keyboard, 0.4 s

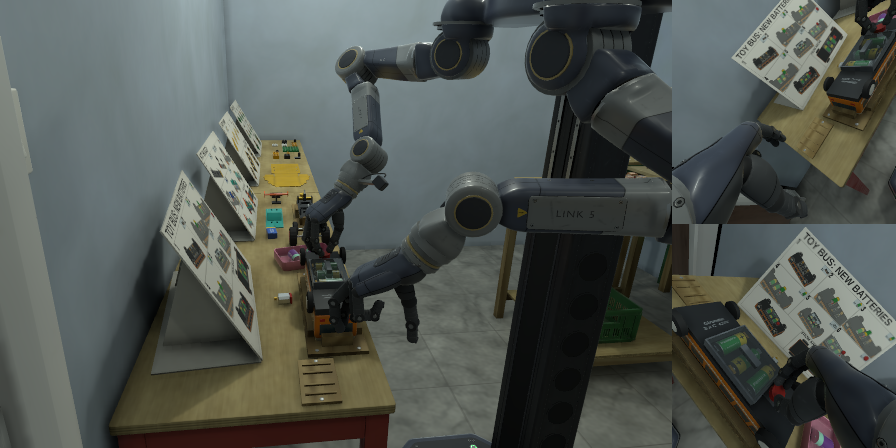R -16 418 1000, -1 100 -1, -90 -1 -44, 11, tips 13 34 123, 24 59 124, 7 61 124, -9 41 59, -21 40 54. L 68 374 602, 0 100 0, 95 0 -30, 90, tips 15 6 124, 24 -100 126, 7 -100 125, -10 -41 66, -22 -39 59. Base. Camera 530, 1 34 94, 100 -2 0

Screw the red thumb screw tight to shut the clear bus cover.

R> e44 x6 thumb 0 2 0 index -1 -2 0
